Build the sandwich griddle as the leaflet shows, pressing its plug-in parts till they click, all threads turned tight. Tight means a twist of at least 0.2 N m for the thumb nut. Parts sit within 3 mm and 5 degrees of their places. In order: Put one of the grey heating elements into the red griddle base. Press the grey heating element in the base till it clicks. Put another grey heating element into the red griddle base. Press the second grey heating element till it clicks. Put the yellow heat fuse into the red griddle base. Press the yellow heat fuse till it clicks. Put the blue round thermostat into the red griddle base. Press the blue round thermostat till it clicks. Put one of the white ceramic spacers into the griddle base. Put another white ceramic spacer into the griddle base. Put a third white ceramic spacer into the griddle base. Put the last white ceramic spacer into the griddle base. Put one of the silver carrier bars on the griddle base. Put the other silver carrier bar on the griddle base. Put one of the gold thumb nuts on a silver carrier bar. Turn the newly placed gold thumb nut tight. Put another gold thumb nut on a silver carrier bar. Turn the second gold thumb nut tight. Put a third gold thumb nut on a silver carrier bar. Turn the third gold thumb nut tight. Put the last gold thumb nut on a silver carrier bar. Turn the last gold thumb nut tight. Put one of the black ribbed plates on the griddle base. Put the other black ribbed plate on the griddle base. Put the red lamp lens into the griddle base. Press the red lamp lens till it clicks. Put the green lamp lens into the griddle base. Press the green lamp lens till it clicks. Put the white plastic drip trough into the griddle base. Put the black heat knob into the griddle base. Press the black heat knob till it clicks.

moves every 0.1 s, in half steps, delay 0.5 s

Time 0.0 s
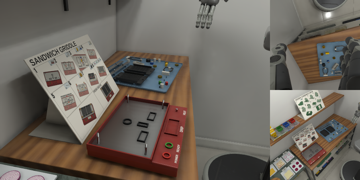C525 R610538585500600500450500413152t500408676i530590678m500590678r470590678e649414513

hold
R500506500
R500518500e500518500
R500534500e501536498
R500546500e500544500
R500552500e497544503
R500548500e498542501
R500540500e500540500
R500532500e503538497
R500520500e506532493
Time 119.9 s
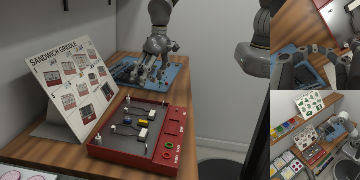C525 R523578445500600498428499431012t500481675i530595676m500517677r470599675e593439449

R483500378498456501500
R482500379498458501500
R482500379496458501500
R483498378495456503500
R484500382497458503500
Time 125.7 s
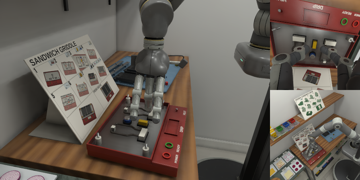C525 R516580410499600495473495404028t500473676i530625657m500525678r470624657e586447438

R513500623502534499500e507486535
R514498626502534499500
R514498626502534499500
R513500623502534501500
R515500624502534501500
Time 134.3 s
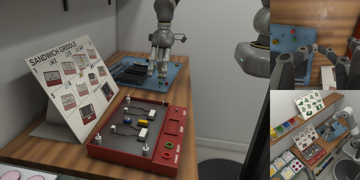C525 R532578473501600497487497401012t500482676i530595676m500517678r470595676e596435468

R497508404496458501500
R497518427496470501500
R497522456498484501500
R499522479498494499500
R500512492
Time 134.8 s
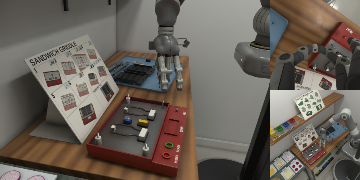C525 R531578441503600495537494407012t500482676i530595676m500517678r470595676e594436461

R498504499
hold
hold
R502506501
R500512500
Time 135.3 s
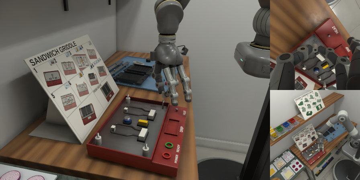C525 R531583429504600494551493414012t500482676i530595676m500517678r470595676e589440457

R500520500e492508490
R500524500e489510489
R502526501
R499524502499500502500
R499522502
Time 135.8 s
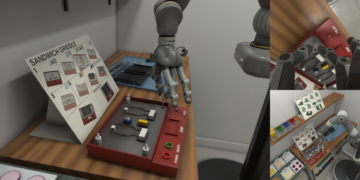C525 R531584429504600493551492414012t500482676i530595676m500517678r470595676e588440457

R500516500
R500508500
hold
R500500500
hold
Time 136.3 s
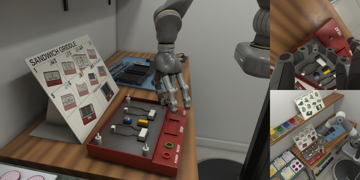C525 R531591429503600493551493414012t500482676i530595676m500517678r470595676e584443455

Rt500508497m500486495
Rt500503499m500495499
Rt500499500m500501500
Rt500498500m500502500
Rt500497500m500503500
Rt500496500m500503500
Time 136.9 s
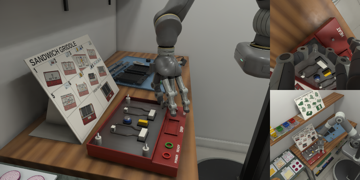C525 R530592429503600493551493414012t500482676i530595676m500517678r470595676e583444455

hold
Rt500497500i500515492m500501500r500514492
Ri500517491r500517491
Ri500517490r500517490
R500498500i500512491r500512492
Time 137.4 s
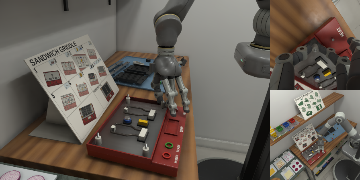C525 R531592429503600493551493414019t500478676i530595676m500521679r470595676e583444455

R500490500i500508494
R502476501i500506496r500505496
R502458501i500505496r500505496
R500446500i500504496r500506495
R500454500i500503497
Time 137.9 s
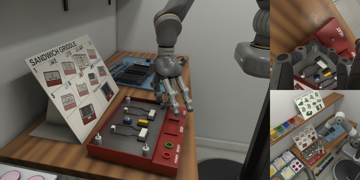C525 R531592429503600493551493414023t500476676i530614665m500522679r470614665e584444455

R500470500r500503497
R500486500i500505496
Ri500505496r500501499
Ri500505496
hold
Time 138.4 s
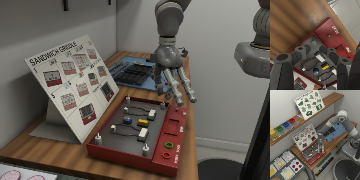C525 R531582429503600493551493414023t500476676i530619662m500522679r470623659e590439457

Ri500501499
Rt500490504i500496503m500510503r500496504
Rt500468507i500486510m500532506r500485512
Rt500446503i500480513m500547503r500474517
Rt500447497i500477512m500554496r500472516
Rt500458493i500485507m500539494r500480510
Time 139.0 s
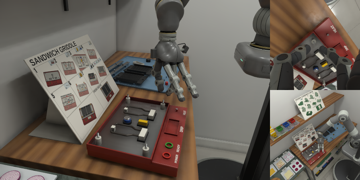C525 R531580429503600493551493414023t500476676i530623658m500522679r470624657e591438457

hold
Rt500488496i500498500
Rt500497498i500499500m500502499
R499500502t500503499i500495500m500497499r500495500
R497498512500506500500t500511499i500488499m500489499r500487500
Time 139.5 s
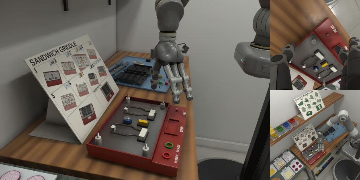C525 R531580429503600493551493414141t500418680i530593678m500583681r470594676e591438457

R493498525502514499500t500511500i500489500m500489500r500488500
R489500549502526499500t500510500i500490500m500489500r500489500
R485500571502538499500t500508500i500489500m500489500r500489500
R481498596502550499500t500506500i500489500m500489500r500489500
R476498614502560499500t500506499i500489500m500489500r500489500
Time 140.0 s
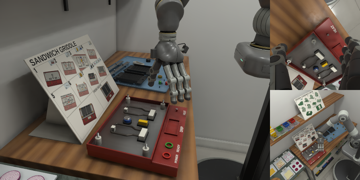C525 R530580430503600493549493413148t500413677i530584679m500584678r470584678e592438458

R473500623504564499500t500506499i500489500m500489500r500489500e490502520
R473500623504564499500t500507499i500489500m500489500r500488500e487506517
R474498621504566501500t500509500i500489500m500489500r500488500
R473498625504566501500t500510500i500489500m500488500r500488500
R473498625502564499500t500510500i500488500m500488500r500488500
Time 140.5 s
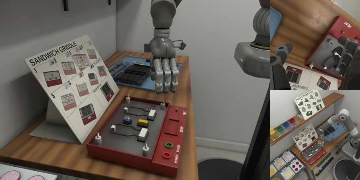C525 R526580452502600494511494401118t500426677i530567678m500567678r470566678e591438463

R473500623502566501500t500510500i500488500m500488500r500488500
R474500621504566501500t500510500i500488500m500488500r500488500
R473498623504564501500t500510500i500488500m500488500r500488500e465526522
R472498623502564501500t500511500i500488500m500488500r500488500e460532525
R466500621501566502500t500512500i500487500m500487500r500487500e459538530
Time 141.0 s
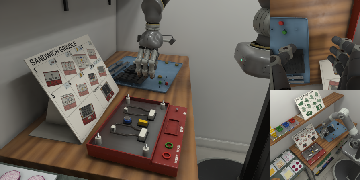C525 R518579486500600496450497413088t500438676i530550678m500549678r470548678e586441470

R455500616501566502500t500512500i500488500m500489500r500494500e454546531
R442500611501564502500t500512500i500494500m500494500r500494500e446556531
R429510603501562502500t500512500i500496500m500496500
R421520597501560504500t500513500
R419522588501554504500t500505500
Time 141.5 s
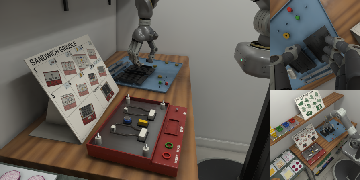C525 R510579520498600499408498460055t500452676i530531678m500531678r470529678e576449478

R420520582501548504500t500503499i500497499m500498499r500498499
R436526564501536504500t500504500i500500499m500500499r500500499
R455534546501520504500t500504499i500499499m500499499r500499499
R472534528501508502500t500507498i500497499m500497499r500497499
R484528512501502502500t500510497i500495499m500495499r500495499
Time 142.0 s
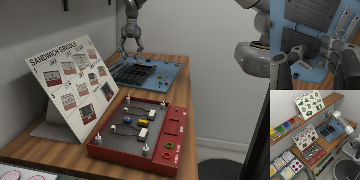C525 R488582551496600501403496522031t500469676i530523678m500523678r470523678e559470489

R493516504t500509497i500495499m500495499r500495499
Rt500499501i500503501m500503501r500503501
hold
R501500498
R501500496
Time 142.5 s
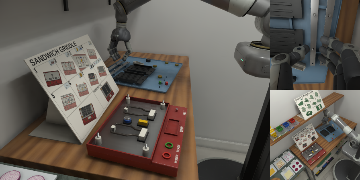C525 R479590560496600501407496536021t500476674i530520677m500520677r470520677e553488498

R497500487t500499501
R493500473
R486500451
R484498436
R486498444
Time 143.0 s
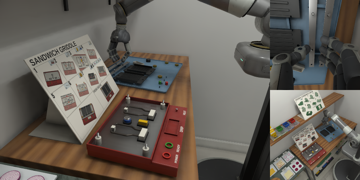C525 R479591560495600502407495536024t500475675i530523678m500523678r470523678e553488498

R493500465e495498472
R495500486
R499500496
hold
hold
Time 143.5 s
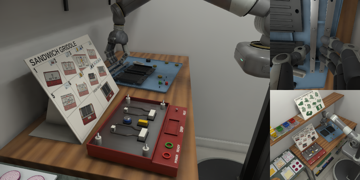C525 R476591547495600502407494536025t500475676i530523678m500523678r470523678e552485490

R500514500
R499528498500498500500
R500540500
R500542500
R500538500
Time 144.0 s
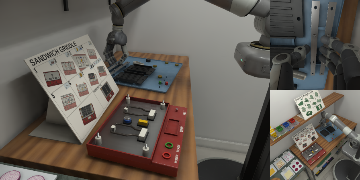C525 R475591545495600502407495536025t500475676i530523678m500523678r470523678e552485488

R500528500
R500514500
hold
Ri500502501
Rt500504500i500497501m500496500r500497501
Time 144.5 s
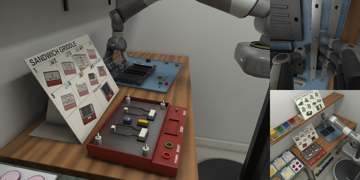C525 R475600545495600502406495535025t500475676i530523678m500523678r470523678e550490489

Rt500505500i500496500
Rt500505500i500495500m500495500r500496500
Rt500499500i500501500m500495500r500495500
Rt500502500i500499500m500499500r500499500
R502504501t500511496i500495498m500496498r500496498
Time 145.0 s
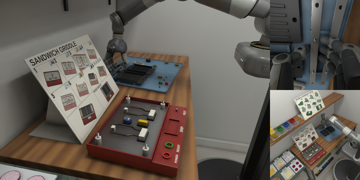C525 R475601545494600502406494535023t500475676i530521678m500522678r470522678e550490490

Rt500520492i500491497m500493497r500492497
Rt500525488i500487495m500489495r500488495
Rt500523490m500488496
hold
Rr500488496
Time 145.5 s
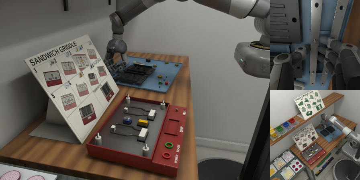C525 R475602545494600502406494535018t500477676i530519678m500519678r470519678e550491490

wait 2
R500488500
R500472500
R506450493
R517432482
R533426461
R548430442
R563448426
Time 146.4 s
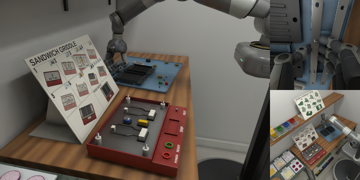C525 R475598545495600502406494535016t500479675i530518678m500519678r470519678e550490489

R573464414e546418427
R577476407
R572480401
R559488394
R541496385
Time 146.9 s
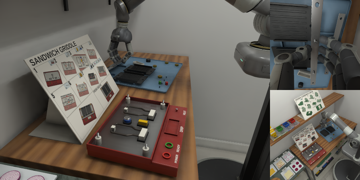C525 R488582530494600502407494535016t500479675i530518678m500519678r470519678e559468478

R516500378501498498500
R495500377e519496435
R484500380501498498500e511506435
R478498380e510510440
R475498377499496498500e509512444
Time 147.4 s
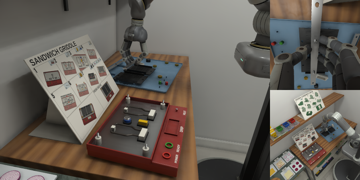C525 R503579501494600502406494535016t500479675i530518678m500519678r470519678e573451460

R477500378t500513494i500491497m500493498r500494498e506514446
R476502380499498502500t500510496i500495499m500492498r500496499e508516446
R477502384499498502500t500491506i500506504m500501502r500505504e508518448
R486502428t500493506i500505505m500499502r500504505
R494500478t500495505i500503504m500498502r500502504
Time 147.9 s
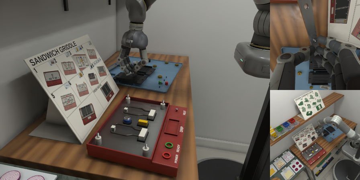C525 R498578471495600502406494533000t500494670i530508674m500512676r470508674e578452443

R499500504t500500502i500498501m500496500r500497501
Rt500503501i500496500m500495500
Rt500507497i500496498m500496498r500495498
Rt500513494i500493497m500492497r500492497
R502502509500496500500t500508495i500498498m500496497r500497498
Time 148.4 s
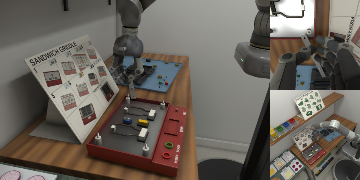C525 R494579448495600502405494531000t500488675i530511678m500512678r470510678e579455433

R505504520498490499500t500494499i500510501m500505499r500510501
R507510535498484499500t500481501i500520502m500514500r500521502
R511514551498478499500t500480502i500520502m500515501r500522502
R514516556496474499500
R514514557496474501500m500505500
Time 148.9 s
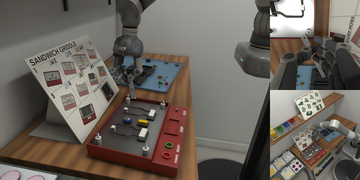C525 R494579450494600501405494529000t500492674i530504676m500511678r470502676e579455434

R512516557496472501500
R512516555496472499500
R510512546496478499500t500499500
R510508534498484501500
R505504520
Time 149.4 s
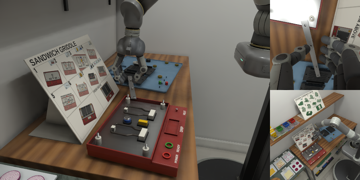C525 R497583462494600498401495510030t500473676i530526678m500526678r470526678e576453444

R502502507500498500500
hold
hold
hold
hold
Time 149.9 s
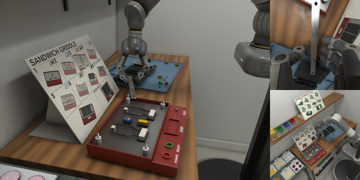C525 R499586473495600494400494492032t500471676i530526678m500527678r470526678e574452454

R498512499
R498526499
R498536499498500499500
R498540499
R500536500e482520497
R500528500
R501514498
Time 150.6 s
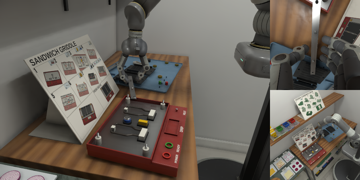C525 R499588473495600494400495492032t500471676i530526678m500527678r470526678e572453454

hold
hold
Rt500505500i500496500m500496500r500495500
Ri500495500m500495500r500494500
Rt500505500i500495500m500495500r500494500
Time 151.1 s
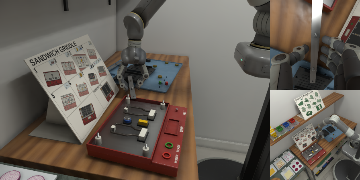C525 R499597472496600493400495492032t500471676i530526678m500527678r470526678e568458454

Rt500505500i500495500m500495500r500494500
Rt500505500i500495500m500495500r500494500
Rt500501500i500495500m500495500r500499500
Rt500502499i500499500m500499500r500498499
Rt500511496i500496498m500496498r500494497
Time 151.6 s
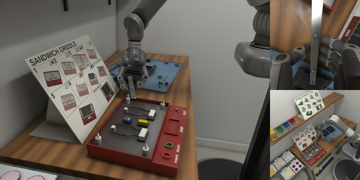C525 R499597472495600493400495492025t500475676i530523678m500523678r470522678e568458454

Rt500520492i500492496m500492496r500489496
Rt500525489i500488495m500488495r500486495
hold
hold
R499486502
R500470500
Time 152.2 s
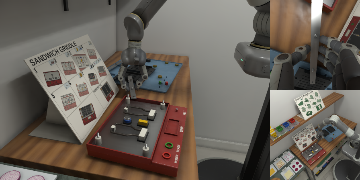C525 R499597472495600493400495492017t500478676i530519678m500519678r470518678e568458454

R501450498
R500434492
R494432469500504500500
R488440445501508498500
R483464423502510499500
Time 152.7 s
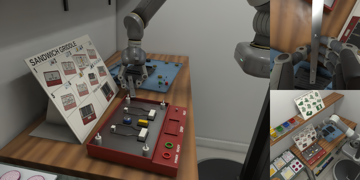C525 R499594472495600493400495492016t500479676i530519678m500518678r470518678e569456454

R480488410503512497500
R480498404503516497500e502522436
R480500404502516499500e503524435
R482498402502514499500
R482498404502516499500
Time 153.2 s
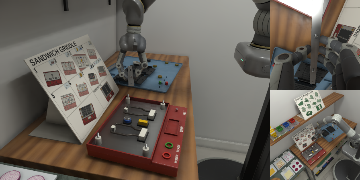C525 R497579461495600494400495497016t500479675i530519678m500518678r470518678e577451449

R481500406504516501500
R480500404504514501500
R482498404502514499500
R481500408502514499500
R483514417502512501500
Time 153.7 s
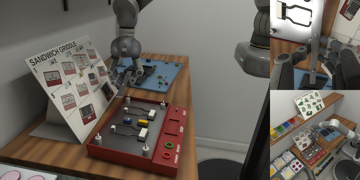C525 R491579435497600497401497512016t500479675i530519678m500518678r470518678e577457432

R486528428500510500500
R490532452500506500500
R495526478
R500514494
hold
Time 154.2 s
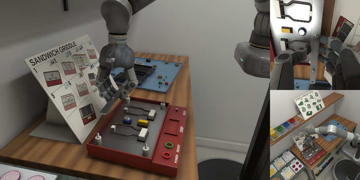C525 R486581407498600501403497526016t500479675i530519678m500518678r470518678e576468419

hold
hold
hold
hold
R501496502
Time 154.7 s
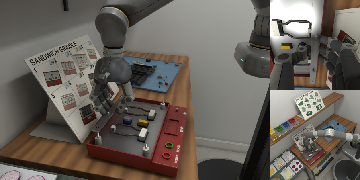C525 R485586402498600501404498527016t500479675i530519678m500518678r470518678e574474416

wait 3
R499504502501500502500
R499510502503502503500e506508487
R502512501503502503500e505512483
R502514499503500503500e503508488
R502516501e500508494
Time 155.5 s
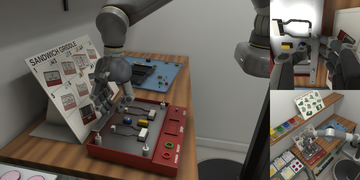C525 R485586402498600501404497527016t500479675i530519678m500518678r470518678e574474416

R500518500
R500516500
R500512500
R501506502
hold
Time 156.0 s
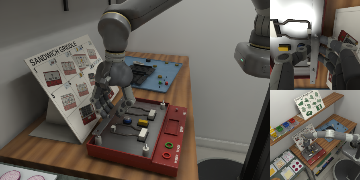C525 R485590403495600503404495528016t500479675i530519678m500518678r470518678e575476414

hold
R500504500t500517493i500491497m500491497r500490496
Rt500506498i500497499m500497499r500497499
Rt500499500i500501500m500501500r500501500
Rt500498500i500502500m500502500r500502500
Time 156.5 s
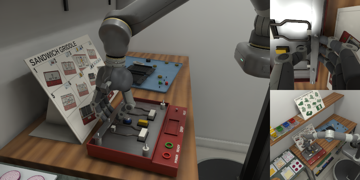C525 R485593403495600503404494528016t500479676i530518677m500518678r470518678e575477413

Rt500497499i500504500m500504500r500504500
Rm500504500r500504500
Rt500498500i500504501m500504501r500504501
Rt500499500i500504501m500504501r500504501
R498502501i500505501m500505501r500505501
R498494501
